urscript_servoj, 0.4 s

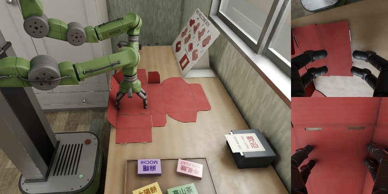R joints -20 -16 78 33 142 116 -18, 477 -50 16, 0 1 -100, -100 1 0, 110, tips 18 -63 147, 18 63 147, -18 63 147, -18 -63 147. L joints 17 -8 63 47 65 -137 -63, 489 263 35, -4 -24 -97, 19 95 -24, 46, tips 19 31 131, 18 -30 131, -18 -31 131, -18 31 131. Torso joints 643. Base. Camera 500 -739 646, 5 76 -65, 100 -6 0
servoj([-0.3489, -0.2854, 1.3546, 0.5814, 2.4737, 2.0274, -0.3201]) # right
rq_move(32) # right
set_thumb([0.018, -0.063, 0.147]) # right
set_index([0.018, 0.063, 0.147]) # right
set_middle([-0.018, 0.063, 0.147]) # right
set_ring([-0.018, -0.063, 0.147]) # right
servoj([0.2881, -0.1443, 1.0944, 0.8159, 1.1319, -2.3905, -1.0922]) # left
rq_move(163) # left
set_thumb([0.019, 0.031, 0.131]) # left
set_index([0.018, -0.030, 0.131]) # left
set_middle([-0.018, -0.031, 0.131]) # left
set_ring([-0.018, 0.031, 0.131]) # left
set_torso([0.643])
set_base([0.000, 0.000, 0.0000])

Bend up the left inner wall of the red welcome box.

servoj([-0.3539, -0.3033, 1.3174, 0.5996, 2.4969, 1.9723, -0.2871]) # right
rq_move(63) # right
set_index([0.018, 0.052, 0.149]) # right
set_ring([-0.018, -0.054, 0.149]) # right
servoj([0.3055, -0.1172, 0.9876, 0.8331, 1.0662, -2.3090, -1.2039]) # left
set_index([0.018, -0.031, 0.131]) # left
set_torso([0.642])
set_base([0.000, 0.000, 0.0001])
